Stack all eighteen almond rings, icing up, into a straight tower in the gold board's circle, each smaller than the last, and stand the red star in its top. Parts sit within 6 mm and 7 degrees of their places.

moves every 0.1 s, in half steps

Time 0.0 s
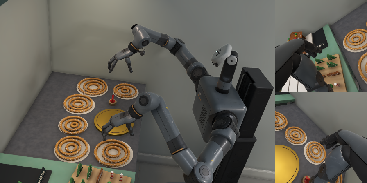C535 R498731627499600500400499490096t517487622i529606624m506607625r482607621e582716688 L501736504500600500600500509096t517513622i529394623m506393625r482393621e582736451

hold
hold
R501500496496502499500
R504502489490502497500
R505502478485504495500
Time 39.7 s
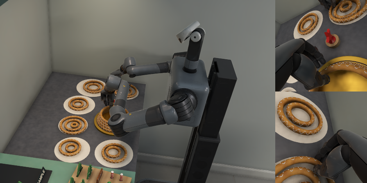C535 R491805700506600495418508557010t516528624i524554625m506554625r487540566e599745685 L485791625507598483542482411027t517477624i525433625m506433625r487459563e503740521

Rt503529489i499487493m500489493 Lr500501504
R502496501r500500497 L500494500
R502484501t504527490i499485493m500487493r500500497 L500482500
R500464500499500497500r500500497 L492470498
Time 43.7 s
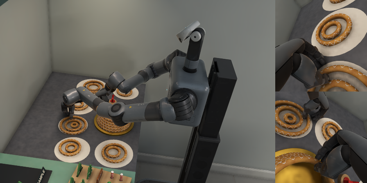C535 R476788614516598492411518541006t516531623i524553624m506553624r486543556e551754674 L429804609503600493542493410025t517474623i525433624m506433625r487460567e502734533

R500500500
hold
Rt502521493i499489496m500492496 Lt500498500i500501500m500503500
Rt501507498i500496499m500497499 Lt500496500i500504500m500505500
Rt500499500i500501500m500501500 Lm500505500
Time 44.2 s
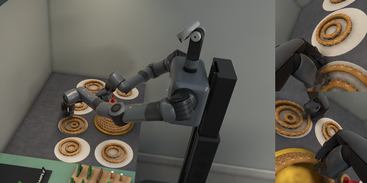C535 R476788614516598492411518541008t516529623i524554625m506553624r486543556e551754674 L429804609503600493542493410021t517472623i525434625m506436625r487460567e502734533

Rt500499500m500501500 Lt500502500i500504500m500505500
Rt500499500i500502500m500502500 Lt500503500i500505500m500505500
Rt500499500i500502500m500502500 Lm500505500
Rt500496500i501507500m500507500r500499502 L501506496i500505500m500505500
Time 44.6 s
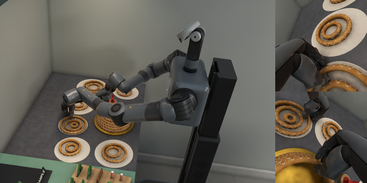C535 R476788614516598492411518541012t516527623i524556625m506556624r486543556e551754674 L429804610503600493542493410018t517474623i525438625m506442625r487460567e502734533

Rt500494500i501511500m500512500r500499505 Li499506500m500505500
Rt501496500i501510500r500499505 Lm500506500
Rt501500500r500499505 Li499507499
Rt501503500r500499505 Li499507499m500501499
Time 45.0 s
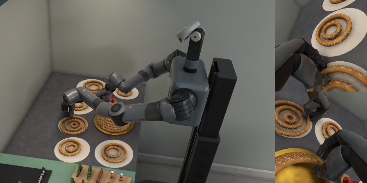C535 R476788614516598492411518541027t517524623i525567625m506567624r487541562e551754674 L429804610503600493542493410013t517475623i524444625m506447625r487460567e502734533

Rt500503500r500499505 Lt500493499i500502499m500503498
Lt501483496i500504498m500508496r500500498
Lt502473491i499508496m500513493r500500497
Lt503472490i499511495m500515492r500500497
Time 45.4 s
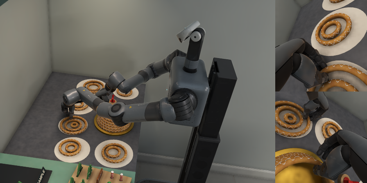C535 R476788614516598492411518541025t517526623i525567625m506567624r487541566e551754674 L429804609503600493542492410008t517471623i524446624m506447625r487460564e502734533

R500490500 Lt503473490m500516491r500500497
R497476501 L501502498r500500497
R491462514e489484509 L501490498r500500497
R485458533 L500476500r500500497
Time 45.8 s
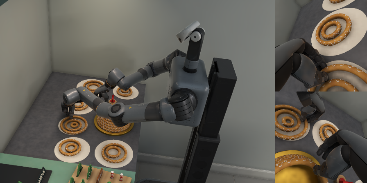C535 R475782616516598492411518541025t517526623i525567625m506567624r487541566e550752675 L429803609503600493543492410007t517471623i524447624m506448624r487460561e502734532

R475470559 L499454502496500499500
R466486582501500503500 L501436503495500496500m500515492r500499497
R460500594 L511428506493502496500
R459508598501500503500 L525430508493506496500e483470480
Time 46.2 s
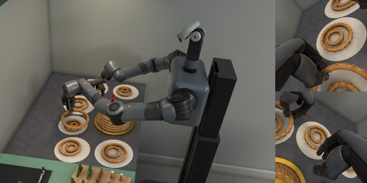C535 R467780634515599493410517541025t517526623i525567625m506567624r487541566e553747681 L431790610505599489541487410007t518471623i524447623m506449624r487459558e499730529

R459512596503500505500 L535434509494508498500i499510496r500499499
R460516594 L545444510498508499500
R460516594503500505500e511478518 L553450512500508500500
R460516594e508480515 L560456515501510498500
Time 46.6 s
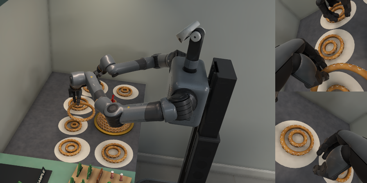C535 R458783654513599494410514541025t517526623i525567625m506567624r487541566e557742685 L441778612504599487536486408007t518471623i524447624m506449624r487458557e497727522

R460518594503502505500e503484509 L564466518499512497500
R459518596503502505500 L569474520499512497500
R459518596503500505500 L572484518498512499500
R461518592 L572490518500512500500
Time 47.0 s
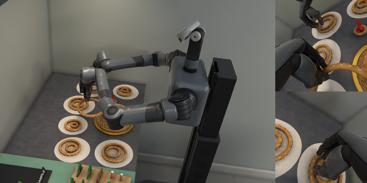C535 R449787675510599495410511542025t517526623i525567625m506567624r487541566e556740687 L456773616503599486527486405007t518471623i524447624m506449624r487458557e497727518

R458518594501500504500 L574494519501512498500
R459520592503500505500 L572498518501512498500
R463524585 L574500519500512500500t501472490m500513493e501504496
R470526570 L574498519498512499500
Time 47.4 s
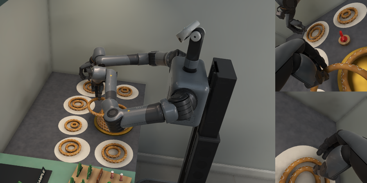C535 R441792694508600496410509542025t517526623i525567625m506567624r487541566e551739685 L472773620502599486518486403007t518471623i524447624m506449624r487458557e497729516

R479530546501500503500 L574498519499510497500
R488532524 L574500519501510498500
R495520509 L572504516500508500500
R499506502 L568508517500508500500
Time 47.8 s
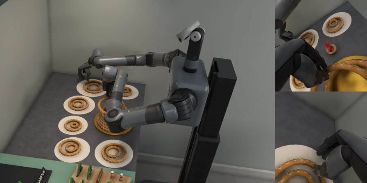C535 R438797699508600496409509542025t517526623i525567625m506567624r487541566e547739683 L487774624501599486512486402007t517471623i524447624m506449624r487458557e498731517

R501500498 L552518514
L535524509501504498500
L516518503
hold
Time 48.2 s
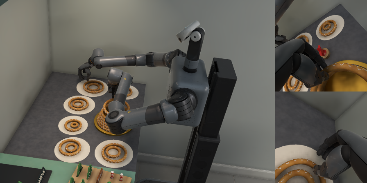C535 R438797699507600496409508542025t517526623i525567625m506567624r487541566e547740683 L494778625502599486509486401007t517471623i524447624m506449624r487458557e499734518

hold
hold
hold
R498512499 L497504501497500501500
R494524500 L494510500496500501500
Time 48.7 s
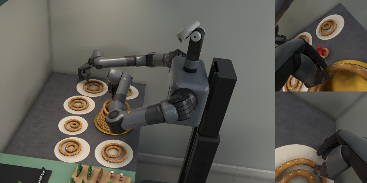C535 R438799699508600496409508542025t517526623i525567625m506567624r487541566e547740682 L494778625501599485509485402007t517471623i524447624m506449624r487458557e499733518

R496526501 L491518501496500501500
R498520499 L491522501496500499500
R501516498 L496520501
R503514499 L499518497t500472489i499509496m500514492
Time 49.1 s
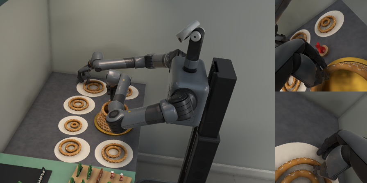C535 R438803699508600496409508542025t517526623i525567625m506567624r487541566e546742681 L492783626502599483509483402007t517471623i524447624m506449624r487458557e500734520

R503514499 L503516499
R503514499 L500512500
R502510501
hold
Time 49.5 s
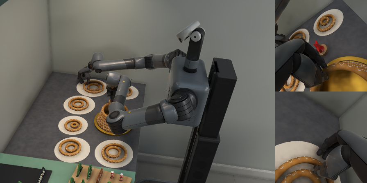C535 R438805699507600497409508542024t517526623i525567624m506567624r487541566e546742680 L492785625502599483509483402007t517471623i524447624m506449625r487458557e500735520

hold
Rt500504500i500496500m500496500 Lt500486496i500505498m500507496
Lt501500500i500500501m500501500
Rt500504500i500496500m500495500 L500500500t500501500i500499500m500499500
R503508499t500498500i500495500m500495500 Lt500501500i500499500m500499500
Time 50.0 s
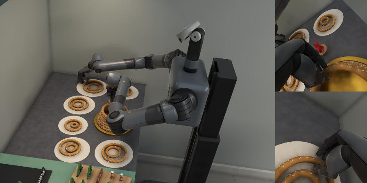C535 R437805699507600497409507542018t517529623i525565625m506563624r487541566e546742680 L492785625502599483509483402010t517473624i524446625m506447625r487458557e500735520

Ri500495500m500495500 Lt499501499i500498499m500498499
Ri499495500m500495500 Lt500502499i500497499m500498499
Ri499494500m500495500 Lt500506500i501490501m500487500r500501504
R504508499501500498500i499494500m500495500 Lt500504500i501489501m500487500r500501505
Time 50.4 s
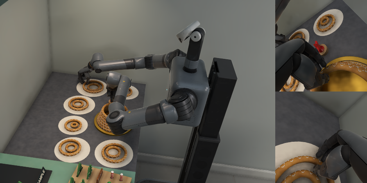C535 R437804699506600497409507542016t517527623i525561625m506557625r487541566e546743680 L492785625502599483509483402017t517476623i525441624m506442624r487458558e500735520

Ri499493499m500495500 Lt500501501m500490500r500501505
Ri499492499m500495500 Lt500497500r500501505
Rt501509498i500495498m500497498 Lr500501505
Rt502520494i499492496m500493495r500500497 Li500499500
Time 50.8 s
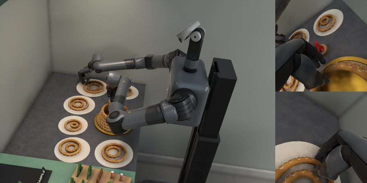C535 R438805699507600497409507542009t517527623i524553625m506552625r487541566e546743680 L492785625502599483509483402026t517475623i525433624m506433624r487460565e500735520

Rt503530490i499489495m500490493 Lt500499500
Ri499488495m500489493r500500497
R502498501m500487493r500500497 L500494500
R502486501i499487494r500500497 L500482500
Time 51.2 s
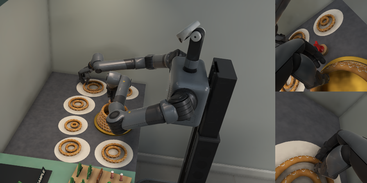C535 R438805699507600497409508542006t517531623i524554624m506553624r487541563e546743680 L492784625502599483509483402026t517474623i525432624m506433624r487460566e500735520

R500466500499500497500i499486494r500500497 L502470492499502502500
R498444499497500495500 L507460477499506502500
R498422499497500495500i499487494r500501497e494464519 L513462452502514501500
R499404497497500495500 L521476425503520499500
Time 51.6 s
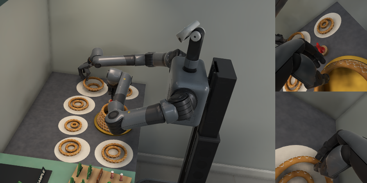C535 R438792699510599495410511542006t517530623i524553624m506552624r487541559e546736684 L494776619500599484502484401026t517474623i525432624m506433624r487460566e499733510

R507406483497500495500 L528490404503526499500e506492408
R519422452499496496500m500488494r500501498 L530496398503530499500
R532444426501492498500 L530500398503534499500
R538464411498492499500 L531500401503536499500
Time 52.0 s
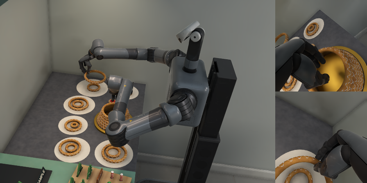C535 R441777690512599495409513539006t517530623i524553624m506552624r486542556e549733687 L499776600497599486483486402026t517474623i525432624m506433624r487460566e502731494

R541478404498492499500 L531502403503536499500
R541484402499490497500 L528506404503536499500
R539484403499488497500 L527512406501536496500
R539484401498488499500 L527522406501538496500
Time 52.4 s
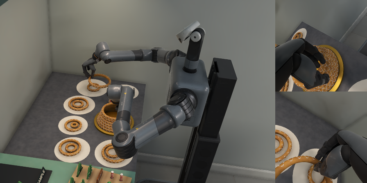C535 R450773670512599496406513532006t517530623i524553624m506552624r486542556e554734689 L505777580494599490458488410026t517474623i525432624m506433624r487460566e510728476

R542486400500488500500 L527534408503536497500
R541488402501486498500e501504498 L527550414503534497500
R541490402499486497500e495504496 L524560424501530496500
R539492401498488499500 L517564438499524497500
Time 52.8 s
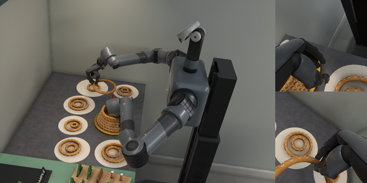C535 R459770648513599498404513523006t517530623i524553624m506552624r486542556e555735689 L511786561494600494437492423026t517474623i525432624m506433624r487460566e520725463

R539496401498488499500 L512558456499518497500
R541500404499488497500 L508546475500512500500
R541500402499488497500 L504532489500506500500
R539498401500490500500 L501514496
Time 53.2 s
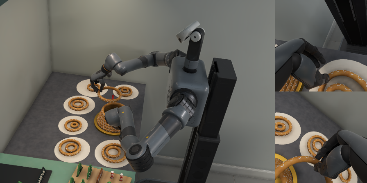C535 R468770627513599498402514515006t517530623i524553624m506552624r486542556e552740685 L512797555494600494430492429026t517474623i525432624m506433624r487460566e524727461

R538502407500492500500
R535506417500492500500
R529514434498494499500 L500500500
R518524455498496499500
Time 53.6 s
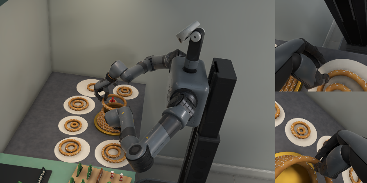C535 R475771609513599499401513509006t517530623i524553624m506552624r486542556e546745679 L512797555494600494430492429026t517474623i525432624m506433624r487460566e524728461

R509522478
R504512493
hold
hold
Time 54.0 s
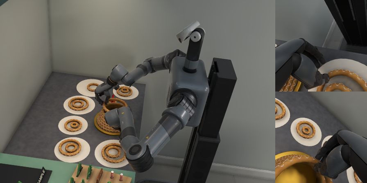C535 R477774607513599499401513509006t517530623i524553624m506552624r486542556e546747677 L512797555494600494430492429026t517474623i525432624m506433624r487460566e524728461

hold
R499504502501500498500 L498512499
R499512502499500496500 L498524499
R497518503499500496500 L498526499
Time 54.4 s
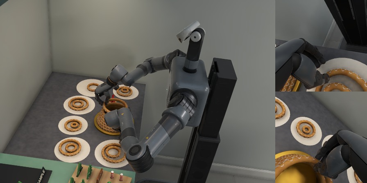C535 R477776607515599498401515508006t517530623i524553624m506552624r486542556e546747677 L512800555494600494430492429026t517474623i525432624m506433624r487460566e524729462

R497520503499500496500t503527489i499489495m500489494 L498520499
R499520502e503498503 L498516499
R502520501 L498516499
R500514500 L499516497
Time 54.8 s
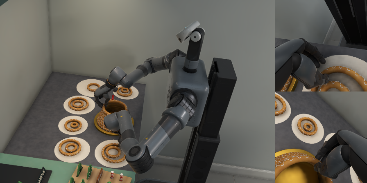C535 R476780607516599498402516508006t517531623i524553624m506552624r486542556e547747678 L511804555494600494430492429026t517474623i525432624m506433624r487460566e524731462

R500510500 L501516498
hold
hold
hold
Li500498501
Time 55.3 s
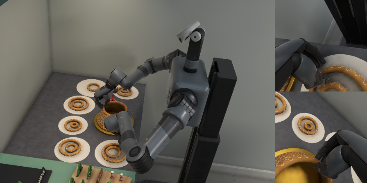C535 R476781607516599498402516508006t517531623i524553624m506552624r486542556e547747678 L512805555495600495430492429025t517475623i525434624m506433624r487460566e525731462

hold
Rt501514496i500494498m500494497 Lt500501501i500502501m500504501
Rt500499500i500499500m500499500 Lt500501500i500503500m500504500
Ri500501500m500501500 Li500504500m500505500
Rt500499500i500502500m500502500 Li500505500m500505500
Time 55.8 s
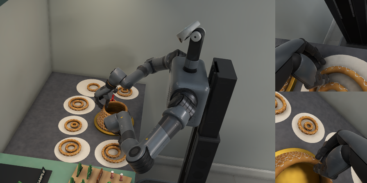C535 R476781607516599498402516508010t517528624i524555624m506554624r486543556e547747678 L512805555495600495430493429023t517476623i525436625m506438625r487460566e525731462

Rt500499500i500502500m500502500 Lm500505500
Rt500498500i500503500m500503500 Li500505500m500505500
Rt500493500i501510500m500512500r500499504 Li499506500m500505500
Rt500495500i501511500r500498506 Li499507499m500505500
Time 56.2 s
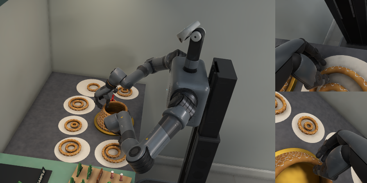C535 R477781607516599498402516508021t517524624i525562624m506562624r487542558e547747678 L512805555495600495430493429019t517476623i525438626m506444625r487460566e524731462

Rt500499500r500498508 Li499508499m500505500
Rt500503500m500503500 Li499508499m500504500
Rr500500504
Rm500501500 Lt500494499i500503498m500503498
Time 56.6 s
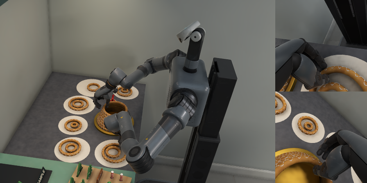C535 R476781607516599498402516508025t517526624i525567624m506567624r487540566e547747678 L512805555495600495430492429013t517476623i524446625m506448625r487460566e525731462

Lt501483497i499507497m500507496r500500498
Rr500500501 Lt502474492i499510495m500512493r500500497
R500494500 L497498497t503472490i499510495m500514492r500500497
R500482500 L499486497t503472490i499512495m500515492r500500497
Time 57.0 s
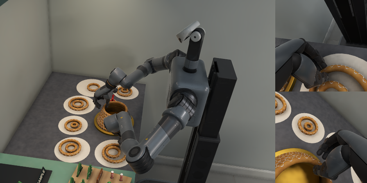C535 R476780607516599498402517508025t517526624i525567624m506568625r487540567e547747678 L511805554494600494430492429007t517471623i524447623m506448624r487460563e525731462

R492468504 L500466500t503473491r500500497
R479458512501502503500 L500446500497500503500m500516492r500500497
R460464527 L499430510m500515492r500500497
R438482545499504502500 L499418525494500505500
